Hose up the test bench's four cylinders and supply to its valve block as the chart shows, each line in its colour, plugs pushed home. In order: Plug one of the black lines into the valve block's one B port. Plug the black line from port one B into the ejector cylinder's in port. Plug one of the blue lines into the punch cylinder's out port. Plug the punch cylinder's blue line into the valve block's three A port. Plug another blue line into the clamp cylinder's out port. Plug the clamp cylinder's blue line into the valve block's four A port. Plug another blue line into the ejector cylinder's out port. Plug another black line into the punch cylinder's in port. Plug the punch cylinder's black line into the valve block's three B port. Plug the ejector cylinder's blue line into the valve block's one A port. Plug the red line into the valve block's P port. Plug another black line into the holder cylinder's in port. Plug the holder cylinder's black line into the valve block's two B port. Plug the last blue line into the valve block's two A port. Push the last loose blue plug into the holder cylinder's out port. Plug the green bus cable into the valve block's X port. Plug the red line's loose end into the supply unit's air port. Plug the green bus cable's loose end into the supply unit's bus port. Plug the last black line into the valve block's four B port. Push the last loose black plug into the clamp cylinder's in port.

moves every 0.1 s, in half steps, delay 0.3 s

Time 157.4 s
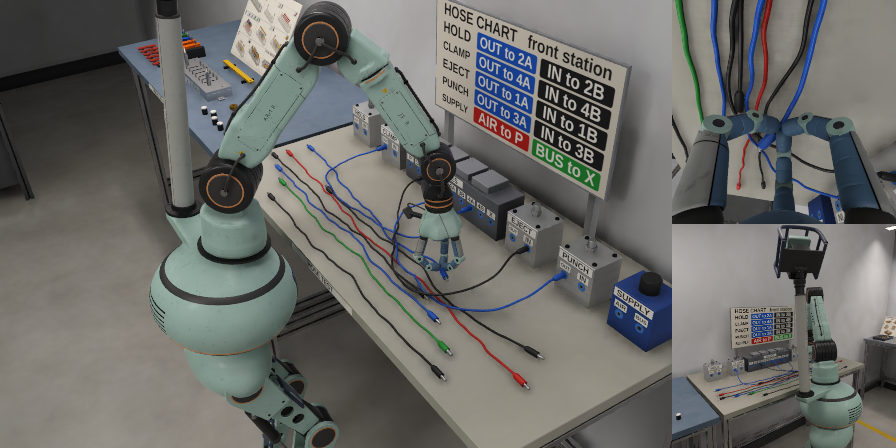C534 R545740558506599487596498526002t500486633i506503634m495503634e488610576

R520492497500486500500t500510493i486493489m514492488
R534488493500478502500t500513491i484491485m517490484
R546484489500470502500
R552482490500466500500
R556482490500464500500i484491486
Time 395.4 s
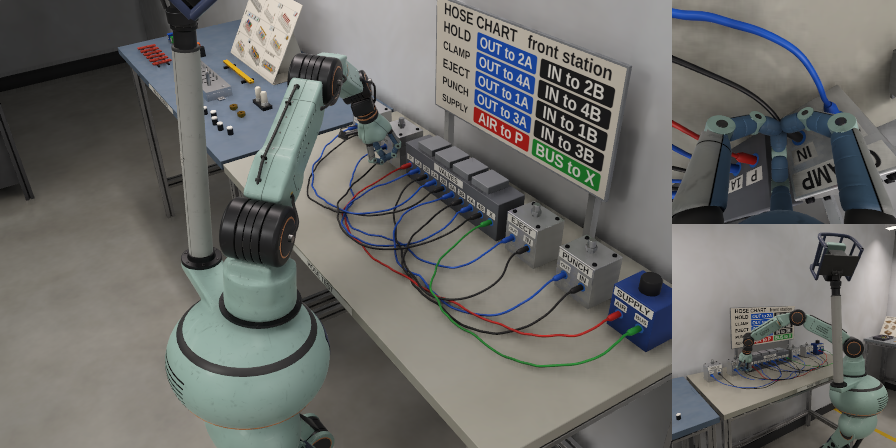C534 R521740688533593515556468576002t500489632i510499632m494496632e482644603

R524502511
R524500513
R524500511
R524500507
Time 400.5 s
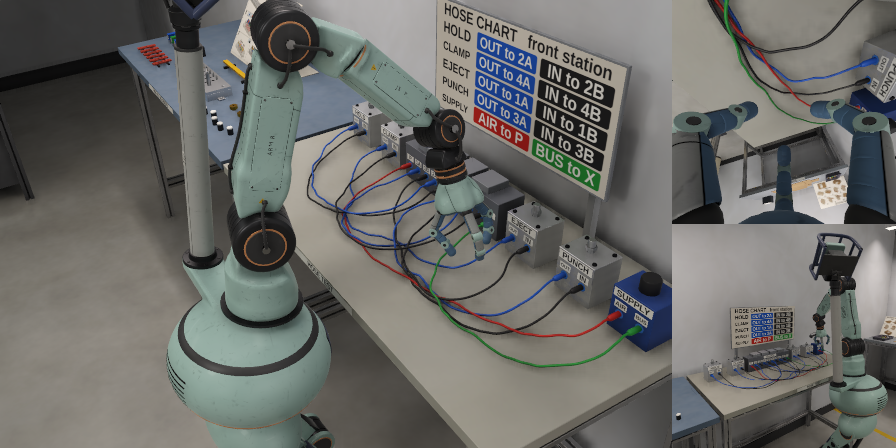C534 R555708531525593475590468471067t500459643i536521644m464521643e473595532

hold
hold
hold
hold
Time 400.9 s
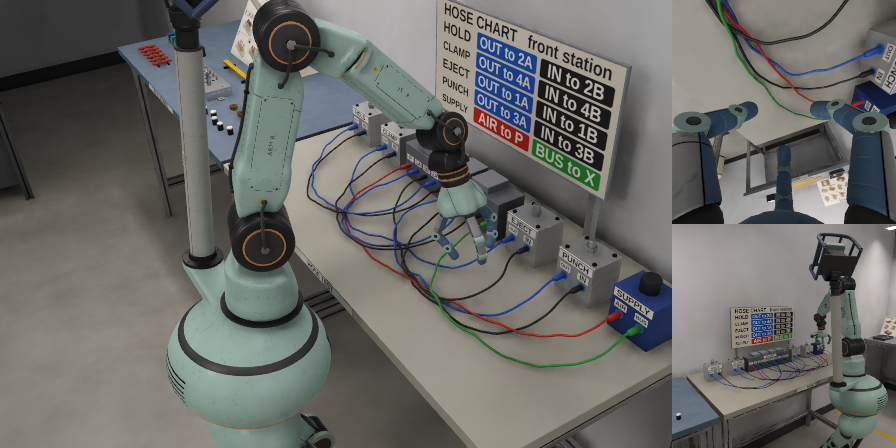C534 R556708529525593474590467470067t500459643i536521644m464521643e474595532

hold
hold
hold
hold
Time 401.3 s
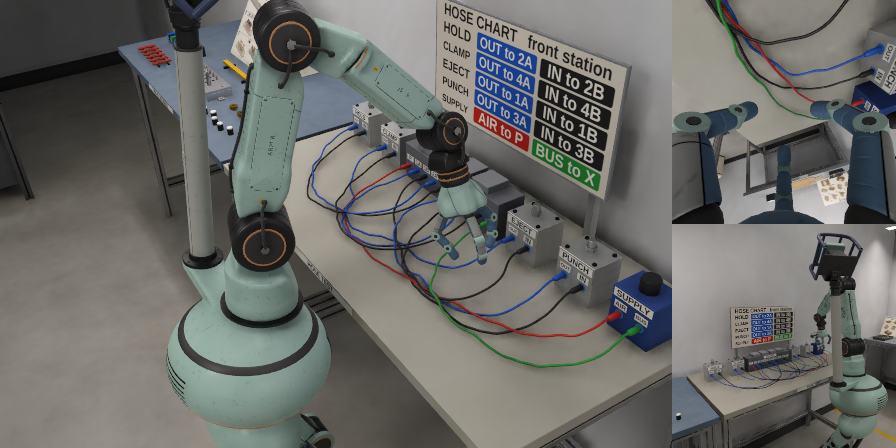C534 R556708529525593474590467470067t500459643i536521644m464521643e474595532

hold
hold
hold
hold
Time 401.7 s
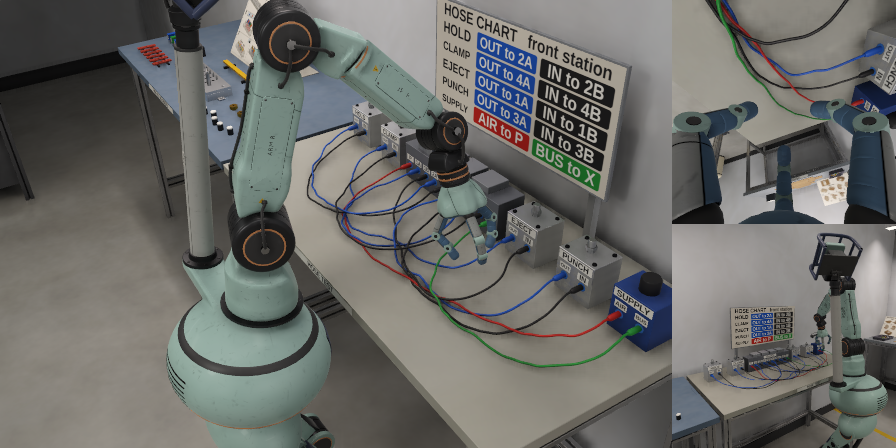C534 R556708529525593474590467470067t500459643i536521644m464521643e474595532

done
